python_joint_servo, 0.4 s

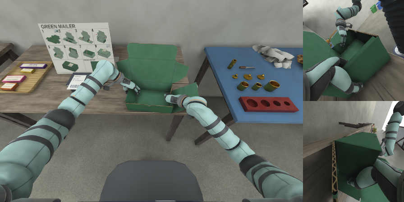R joints 22 29 -28 110 41 -49 -48, 530 -108 822, 81 -7 -58, 9 100 0, 0, tips 13 33 104, 18 42 105, 4 42 105. L joints 53 28 -29 67 107 -96 -37, 551 117 808, 0 -2 -100, 4 100 -2, 35, tips 13 -19 104, 18 -66 105, 3 -68 105. Torso joints 228. Base. Head 0 48. Camera 144 0 1340, 56 0 -83, 0 -100 0
right.servo_j([0.387, 0.512, -0.491, 1.911, 0.714, -0.858, -0.840])
right.gripper.move(0.000)
right.move_thumb(0.013, 0.033, 0.104)
right.move_index(0.018, 0.042, 0.105)
right.move_middle(0.004, 0.042, 0.105)
left.servo_j([0.925, 0.492, -0.499, 1.162, 1.875, -1.681, -0.654])
left.gripper.move(0.035)
left.move_thumb(0.013, -0.019, 0.104)
left.move_index(0.018, -0.066, 0.105)
left.move_middle(0.003, -0.068, 0.105)
torso.move(0.228)
base.move(0.000, 0.000, 0.000)
head.move(0.000, 0.837)

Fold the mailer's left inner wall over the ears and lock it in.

right.servo_j([0.388, 0.511, -0.494, 1.901, 0.712, -0.851, -0.846])
right.move_thumb(0.017, 0.059, 0.091)
right.move_index(0.016, 0.026, 0.097)
right.move_middle(0.004, 0.031, 0.099)
left.servo_j([0.925, 0.485, -0.506, 1.151, 1.858, -1.676, -0.659])
left.gripper.move(0.013)
left.move_thumb(0.013, -0.026, 0.103)
left.move_index(0.018, -0.057, 0.104)
left.move_middle(0.003, -0.063, 0.105)
